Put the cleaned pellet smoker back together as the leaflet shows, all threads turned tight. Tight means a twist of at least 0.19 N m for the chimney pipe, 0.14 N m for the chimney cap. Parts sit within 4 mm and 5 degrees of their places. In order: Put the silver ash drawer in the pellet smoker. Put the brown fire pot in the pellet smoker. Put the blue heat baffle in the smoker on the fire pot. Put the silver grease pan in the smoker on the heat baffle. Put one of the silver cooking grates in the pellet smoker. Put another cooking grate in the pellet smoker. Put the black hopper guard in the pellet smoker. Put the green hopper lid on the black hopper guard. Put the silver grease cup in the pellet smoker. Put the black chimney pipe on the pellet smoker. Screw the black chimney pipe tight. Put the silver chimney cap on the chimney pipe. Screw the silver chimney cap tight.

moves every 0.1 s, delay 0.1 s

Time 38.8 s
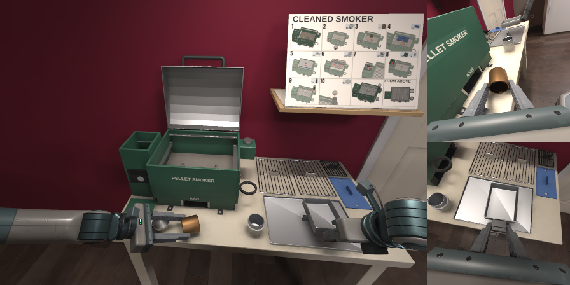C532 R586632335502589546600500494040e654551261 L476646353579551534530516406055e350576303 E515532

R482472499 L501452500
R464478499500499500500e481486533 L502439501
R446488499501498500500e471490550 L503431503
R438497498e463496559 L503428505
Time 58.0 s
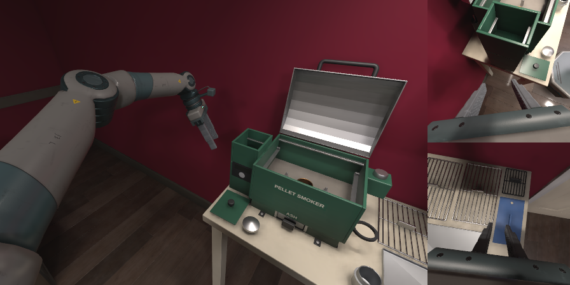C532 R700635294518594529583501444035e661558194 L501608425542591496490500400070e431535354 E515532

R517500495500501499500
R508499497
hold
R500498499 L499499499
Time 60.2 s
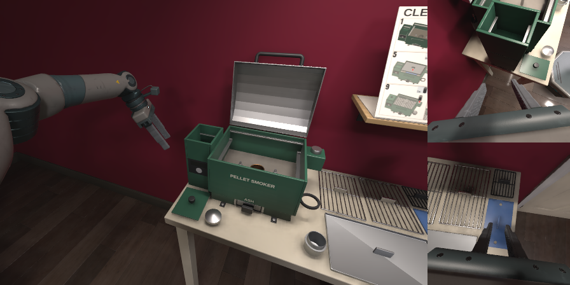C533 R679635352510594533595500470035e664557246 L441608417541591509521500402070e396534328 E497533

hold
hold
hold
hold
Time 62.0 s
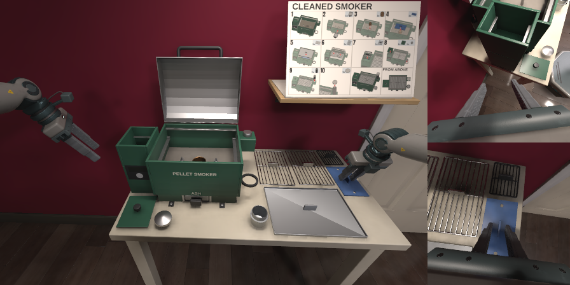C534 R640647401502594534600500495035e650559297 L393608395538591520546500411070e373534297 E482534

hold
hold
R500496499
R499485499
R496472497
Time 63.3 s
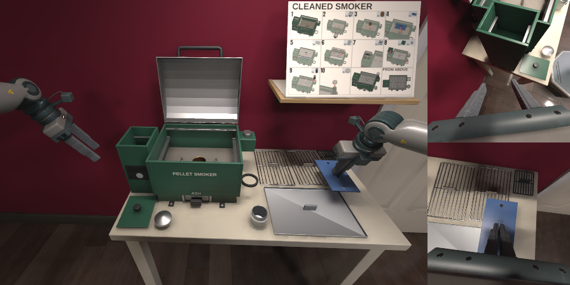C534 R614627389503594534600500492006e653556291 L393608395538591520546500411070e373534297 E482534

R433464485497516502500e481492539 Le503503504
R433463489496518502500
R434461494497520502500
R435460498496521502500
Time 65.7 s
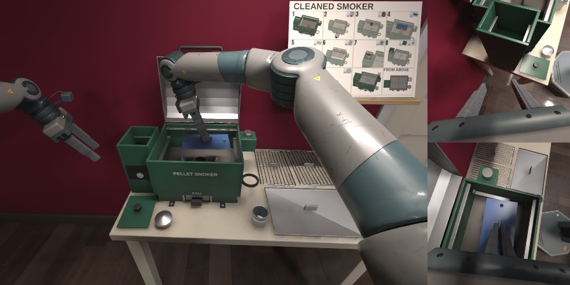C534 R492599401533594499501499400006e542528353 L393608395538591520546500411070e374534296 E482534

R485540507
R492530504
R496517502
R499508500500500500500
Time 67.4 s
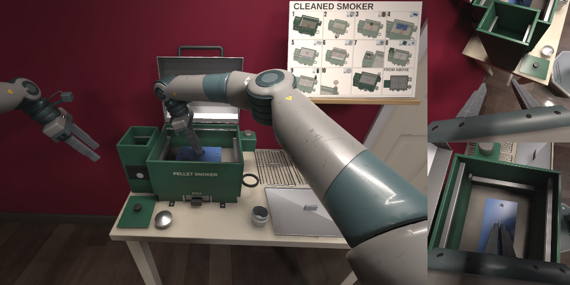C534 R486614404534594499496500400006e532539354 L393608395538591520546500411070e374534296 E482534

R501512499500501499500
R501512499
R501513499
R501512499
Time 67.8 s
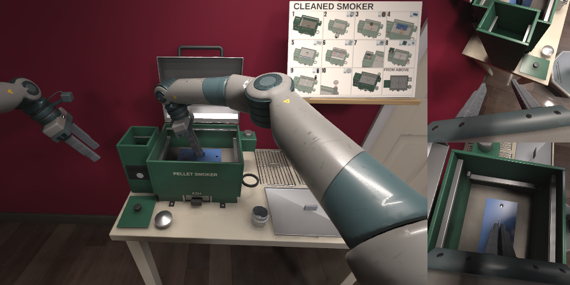C534 R486617404534594498495500400006e531541354 L393608395538591520546500411070e374534296 E482534

R501509499
hold
hold
hold
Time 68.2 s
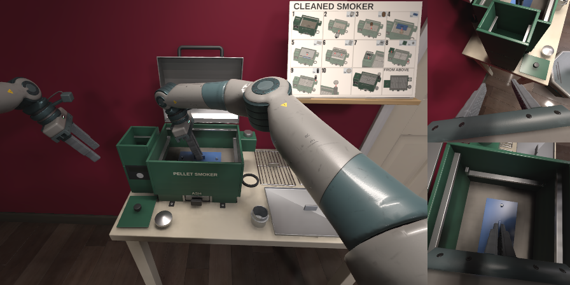C534 R486621404535594498495500400006e531543354 L393608395538591520546500411070e374534296 E482534

R502500498500500500514
hold
hold
R501500499
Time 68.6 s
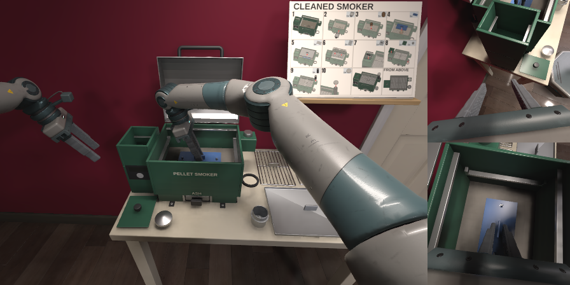C534 R487621404534594498495500400020e531543354 L393608395538591520546500411070e374534297 E482534

R498493499
R494482499
R496469497500500501500
R505460494500500502500
R521459489500500504500
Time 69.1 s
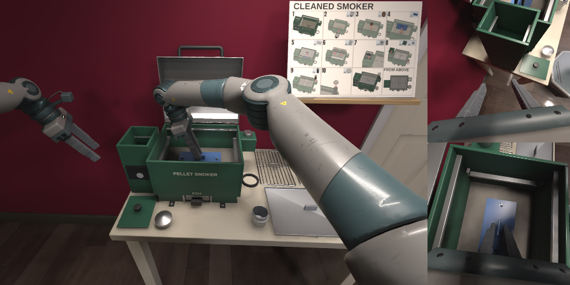C534 R485617404534594498495500400020e530541354 L393608395538591520546500411070e374534296 E482534

R539463484500500505500
R553468480500500506516
R560470478500500506500
R562471477500500506500
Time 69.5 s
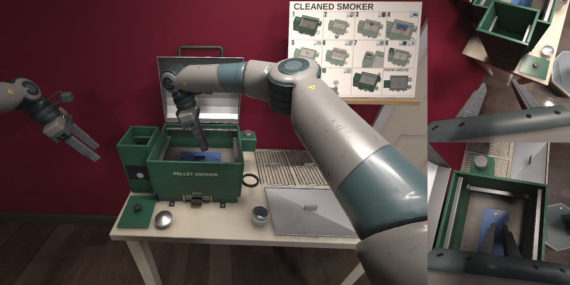C534 R494605400530595499495500400028e546532355 L393608395538590520546500411070e374534297 E482534

R562471476500500506500
R562475476499500507500
R563480475499500507500
R564490475499501507500
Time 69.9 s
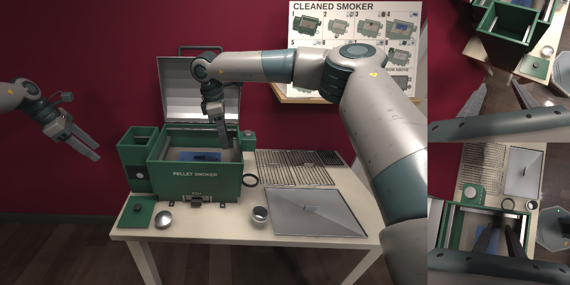C534 R513596393523597500496501400036e572525352 L393608395538591520546500411070e374534297 E482534

R564504474499501507500
R562517475499500507500e572515475
R559528476499500506500
R556534477500500506500
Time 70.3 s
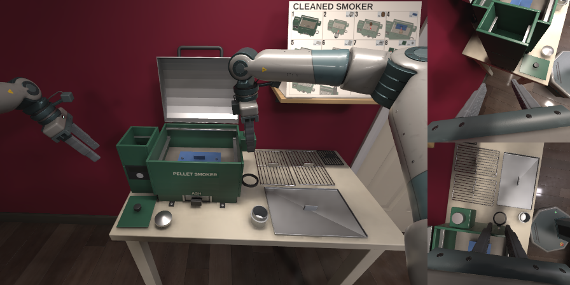C534 R533596385515599500495500400036e597527344 L393608395538591520546500411070e374534297 E482534

R554538477500500505500
R553540477500500505500
R553541477500500504500
R553540478500500504500
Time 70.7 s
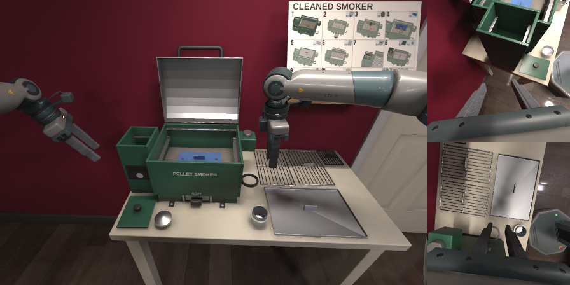C534 R550608378509600500495500400036e617535334 L393608395538591520546500411070e374534297 E482534

R554540477500500504500
R554539478500500504500
R553538477500500504500
R550535479500500503500
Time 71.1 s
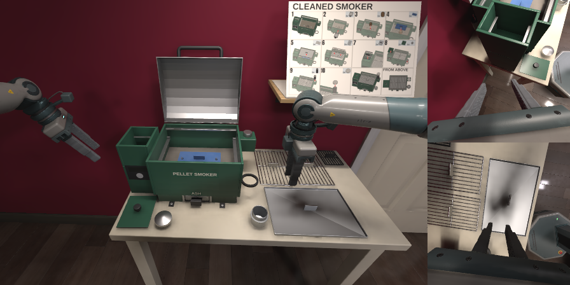C534 R567621371504600500495500400036e633545322 L393608395538591520546500411070e374534297 E482534

R544532481500500503500
R536526485
R527519488
R517512492
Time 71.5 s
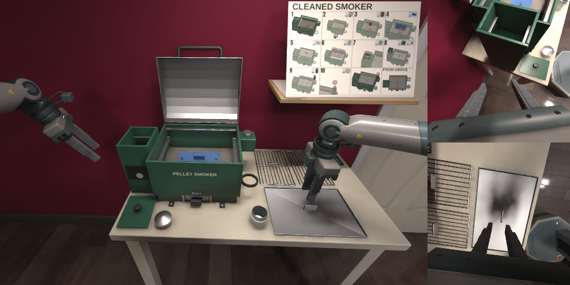C534 R582632365500600500495500400036e643552309 L393608395538591520546500411070e373534297 E482534

R509506495
R504502497500500500500
hold
hold
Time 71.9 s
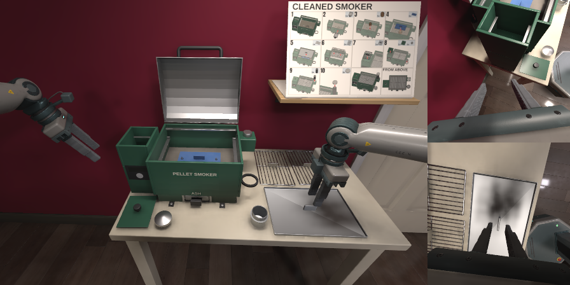C534 R586635364500600500495500400036e646553305 L393608395538591520546500411070e374534297 E482534

R499498499
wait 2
R498498499
R497498500
hold
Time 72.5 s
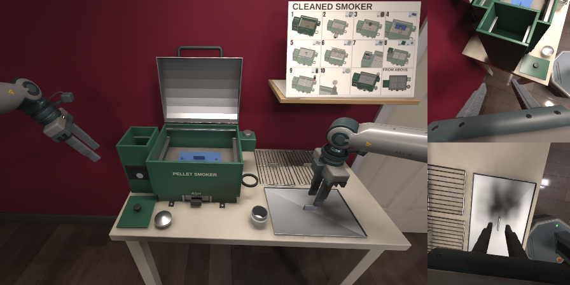C534 R586635364500600500495500400036e646553305 L393608395538591520546500411070e374534297 E482534

hold
hold
hold
R499513499
R499527499e494503508
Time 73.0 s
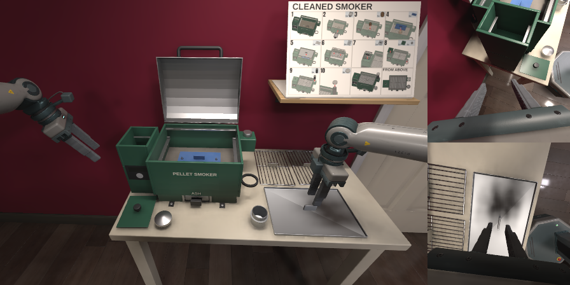C534 R586635364500600500495500400036e646553305 L393608395538591520546500411070e374534297 E482534

R499537498e494503509
R500536498
R500525498
hold
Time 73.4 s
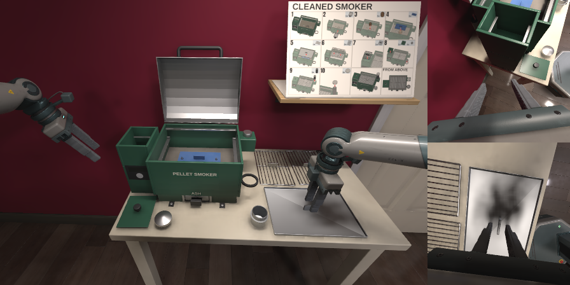C534 R585645364500600500495500400036e645554307 L393608395537591520546500411070e374534297 E482534

R499504499
hold
hold
hold
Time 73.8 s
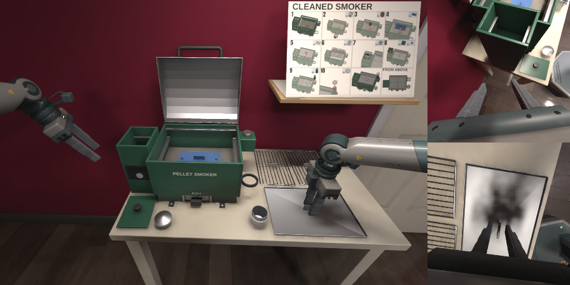C534 R585648364500600500495500400036e644555308 L393608395538591520546500411070e374534297 E482534

hold
hold
R500499499
hold
hold
R500499499500500500465
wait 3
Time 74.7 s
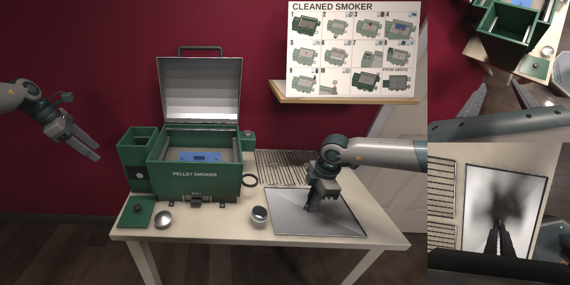C534 R586649364500600500495500400005e644555308 L393608395538591520546500411070e374534297 E482534

R500491499
R500478499
R500460502
R501443505
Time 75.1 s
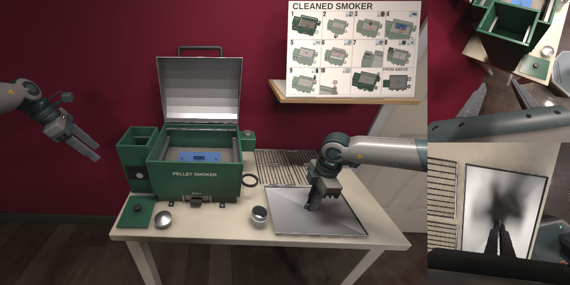C534 R586646363500600500495500400006e644555307 L393608395537591520546500411070e373534297 E482534

R500431510
R498425514
R491425517e490480514
R482427518e484474521
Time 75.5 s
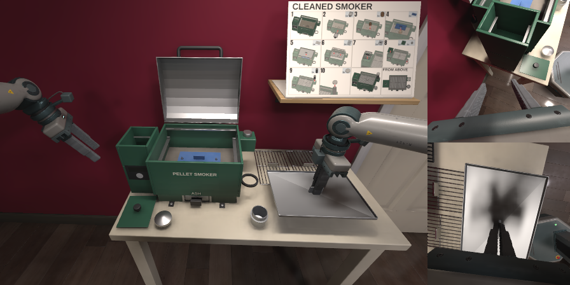C534 R586626367500600500495500400006e645552306 L393608395538591520546500411070e373534297 E482534

R472430518
R463435518
R454440518
R447448518
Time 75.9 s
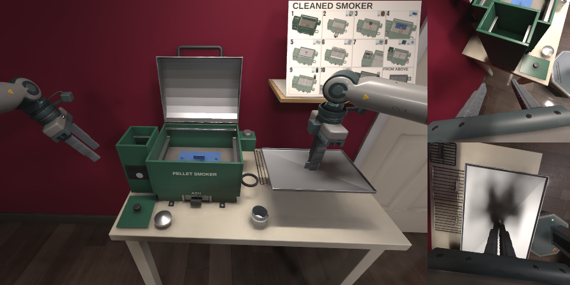C534 R577604373500600500495500400006e640543313 L393607395537591520546500411070e373534297 E482534

R440456519
R435466520
R431475521e445474542
R429484521e442478541
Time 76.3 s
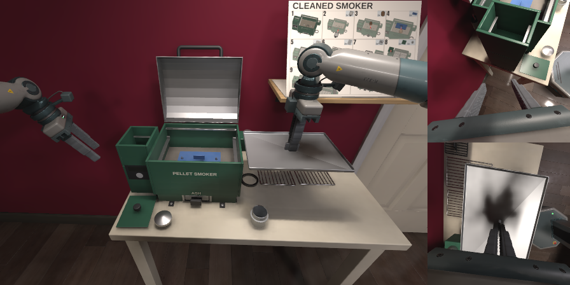C534 R559591380500600499495499400006e627534325 L393607395537591520546500411070e374534297 E482534

R428490522e439481539
R428494522e436486537
R427496522e433489535
R427497523e431492532
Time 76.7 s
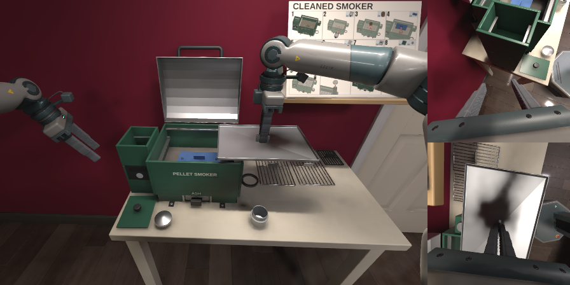C534 R537589388500600499495499400006e609527338 L393608395537591520546500411070e374534297 E482534

R427497523
R427498523
R428500522
R429504521
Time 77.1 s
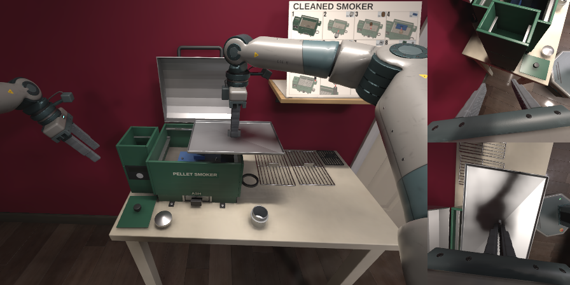C534 R514589395500600499495499400006e588525347 L393608395538591520546500411070e374534297 E482534

R433507519
R440511516
R452512512
R465511508
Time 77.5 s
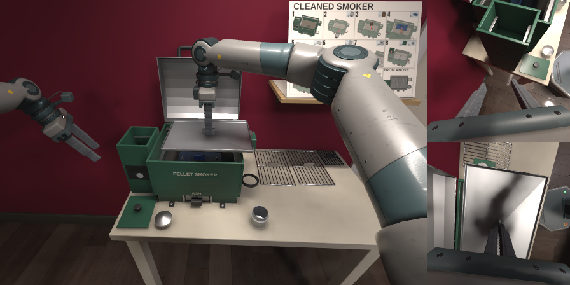C534 R493592402500600499495499400006e565527353 L393608395538591520546500411070e374534296 E482534

R479508504
R489503501
hold
R500498499
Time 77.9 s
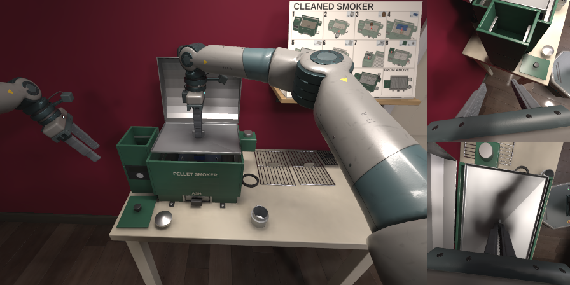C534 R486595404500600500495500400006e556529354 L393608395538591520546500411070e374534296 E482534

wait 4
R502497498
hold
hold
hold
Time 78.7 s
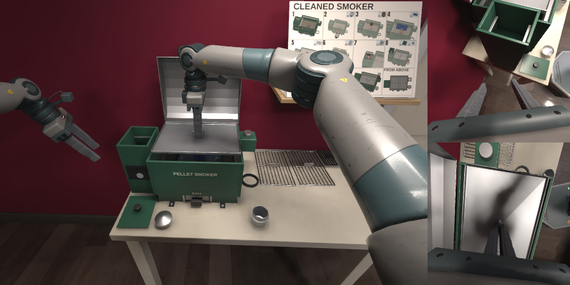C534 R486595404500600500495500400006e556529354 L393608395538591520546500411070e374534296 E482534

hold
R500502499
R500506499
R500510499
R500512499
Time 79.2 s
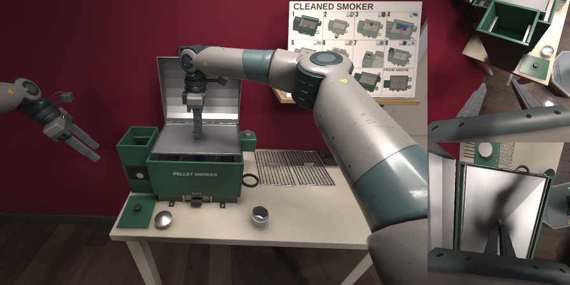C534 R486597404500600500495500400006e556530354 L393608395538591520546500411070e374534296 E482534

R501518499
R501525499
R501531499
R501533499
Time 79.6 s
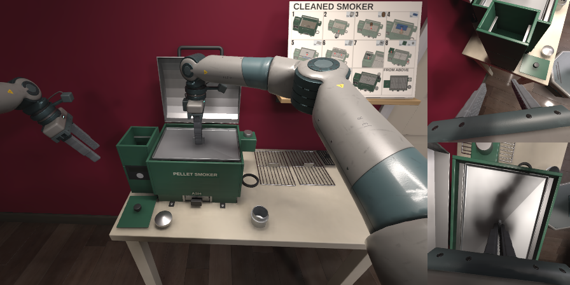C534 R486604404500600500495500400006e556533355 L393608395538591520546500411070e374534296 E482534

R501529499
R501523498
R500513498
hold
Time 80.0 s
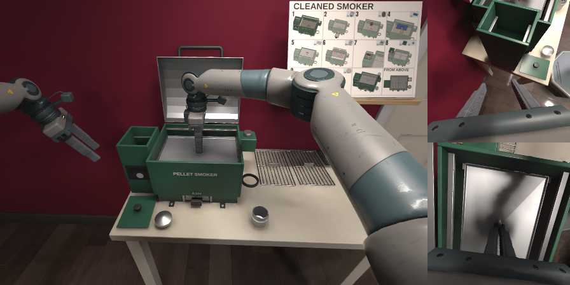C534 R486613404500600500495500400006e557538356 L393608395538591520546500411070e374534296 E482534

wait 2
R501498499
hold
R501500499500500500513
hold
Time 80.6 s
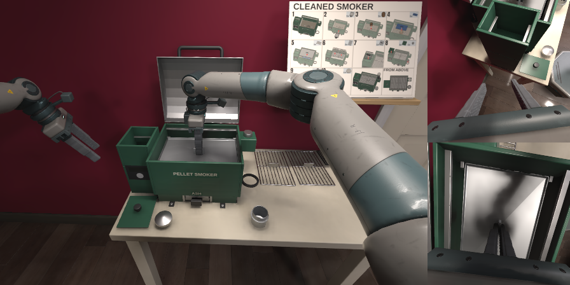C534 R486614404500600500495500400006e557539356 L393608395538591520546500411070e374534296 E482534

hold
hold
R500493499
R500480499
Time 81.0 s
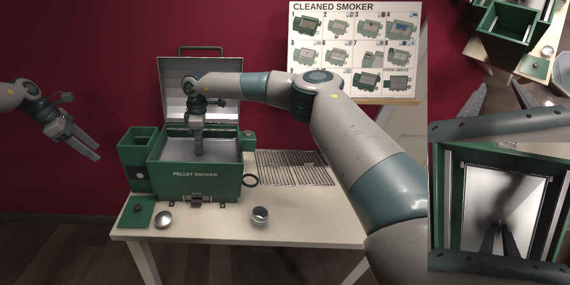C534 R486615404500600500495500400019e557539356 L393608395538591520546500411070e374534297 E482534

R506467498
R516457495
R531457492
R547461489e542478492
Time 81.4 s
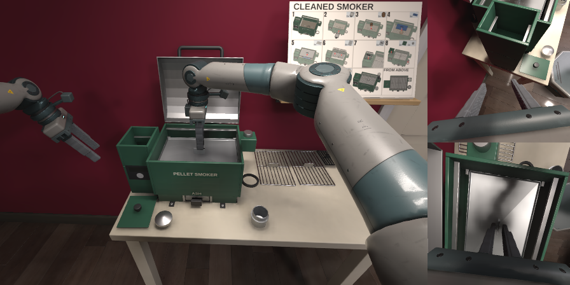C534 R488605403500600500495500400019e558535356 L393608395538591520546500411070e374534297 E482534

R559469488501496500540e555482489
R566475487504490499540
R568481487507482499540
R567485488509475498518
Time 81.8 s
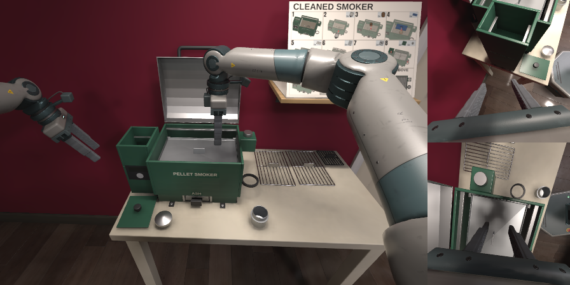C534 R506595400500600503501503400064e575528352 L393608395538591520546500411070e374534297 E482534

R564491489511470496500
R558496491511468495500
R551504492512467494500
R545510493512467493500
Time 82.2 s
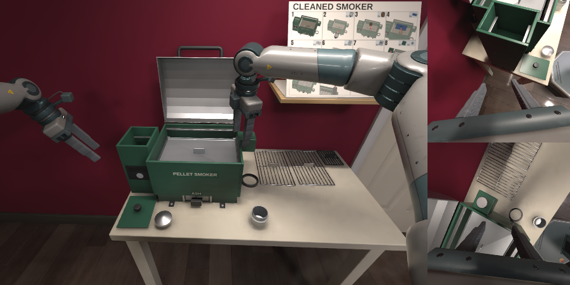C534 R525593397501599515533514407073e596528345 L393608395538591520546500411070e374534297 E482534

R541517493512468491500
R538523493512468490500e538514480
R536529494512469489500
R534534496512469488500
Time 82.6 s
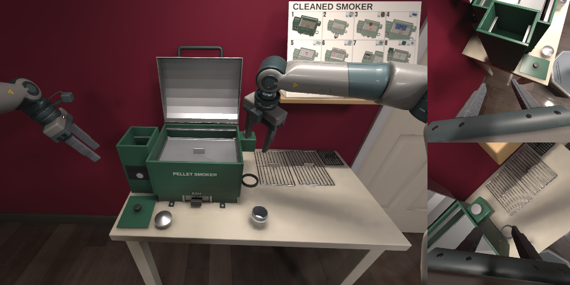C534 R539599395502596529565521427073e611532338 L393608395538591520546500411070e374534297 E482534

R533538499512469487500
R532541504512469487500
R533544510512470486500
R533547518512471485500e519524487
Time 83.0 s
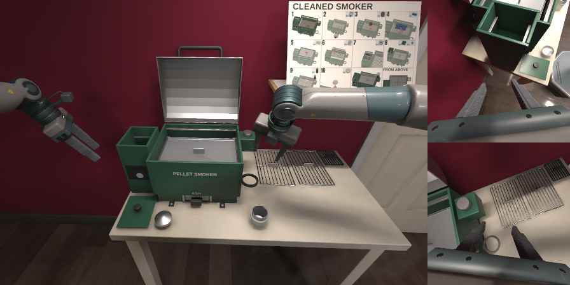C534 R549611395503591542588518456073e622538331 L393608395538591520546500411070e374534297 E482534

R534548526511473484500
R533546534510476485500
R531541538508481488500
R527534538506487492500
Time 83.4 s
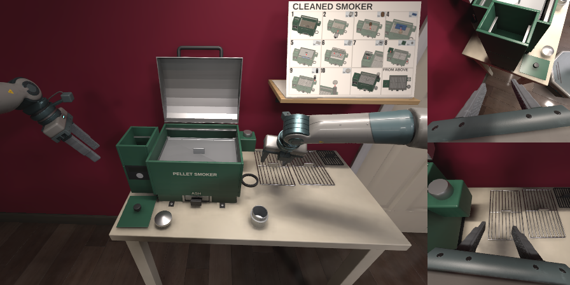C534 R560626404504584553599505485073e628546327 L393608395538591520546500411070e374534297 E482534

R522524534504493495500
R516516527
R510509518
R505504510
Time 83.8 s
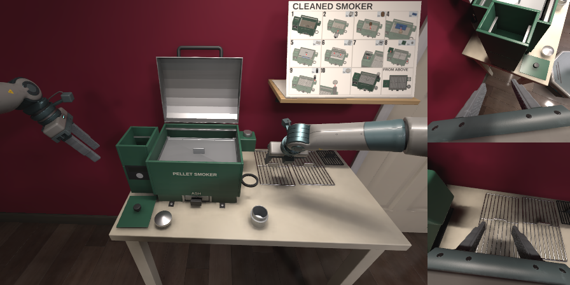C534 R567635414504582557600500494073e628550327 L393608395537591520546500411070e374534297 E482534

hold
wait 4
R499498499
R498498499
hold
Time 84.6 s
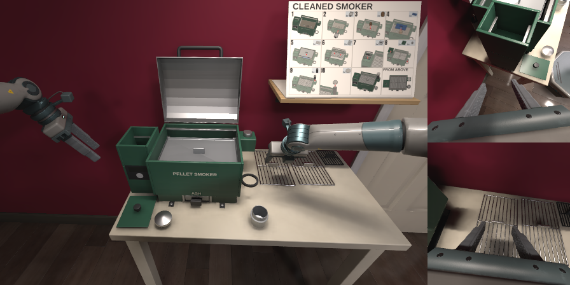C534 R568636416504582557600500493073e628551328 L393608395538591520546500411070e374534297 E482534

hold
hold
hold
R499505504e492499507
R499512510
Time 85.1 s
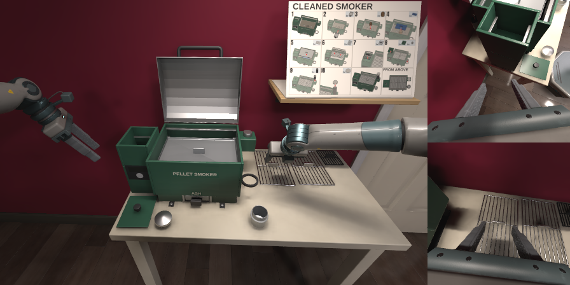C534 R567635416504582557600500493073e628551328 L393608395538591520546500411070e374534297 E482534

R500520516
R501524519
R501524518
R500520515
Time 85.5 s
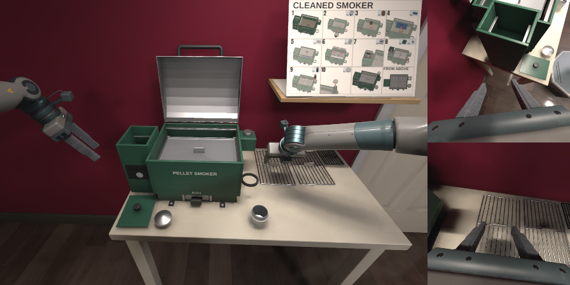C534 R568640421504582557600500493073e625552331 L393607395538591520546500411070e374534297 E482534

R500512509
hold
hold
hold
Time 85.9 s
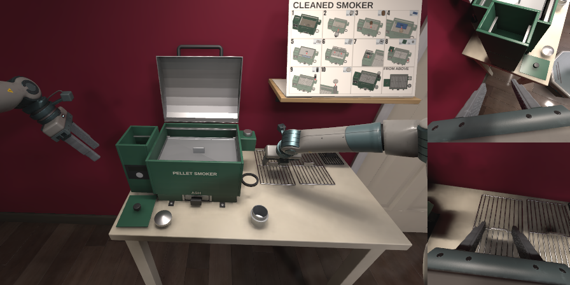C534 R568646425504582557600500493073e622554333 L393607395538591520546500411070e374533297 E482534

hold
R500499499500500500460
R500499499500500500460
R500499499500500500460
R499498498500500500460
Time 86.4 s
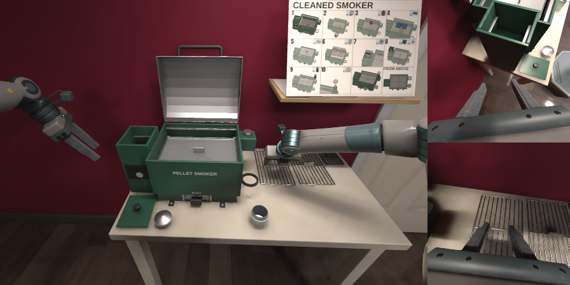C534 R568646425504582557600500493044e622554333 L393607395538591520546500411070e374533297 E482534

R499498498500500500490
R499498498500500500490
R500491498500500500490
R500478498
R500466488e509485492
